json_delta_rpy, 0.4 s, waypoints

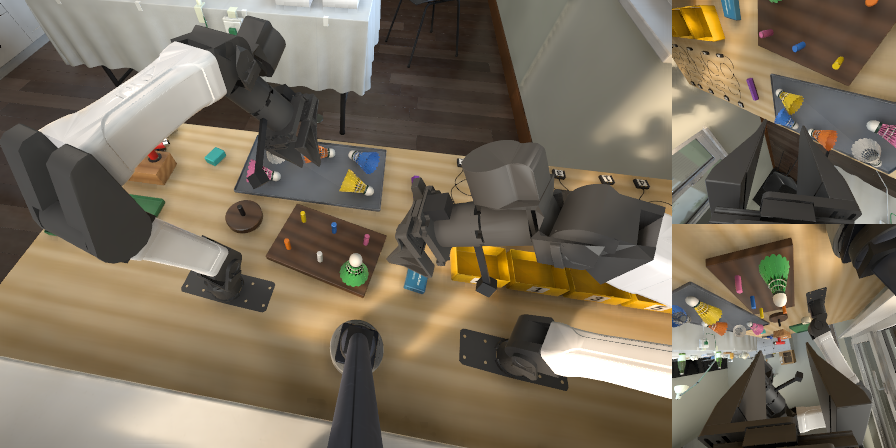R 145 -31 197, 10 79 -61, -99 14 1, 55. L 289 170 192, 30 -50 -81, 16 87 -47, 44. Camera -94 16 630, 50 12 -86, 24 -97 0

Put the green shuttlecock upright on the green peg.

{"right": {"position": {"x": -0.3, "y": -0.6, "z": 1.9}, "rotation": {"roll": 0.5, "pitch": 0.0, "yaw": 0.3}}, "left": {"position": {"x": -0.1, "y": -0.2, "z": -0.1}}}
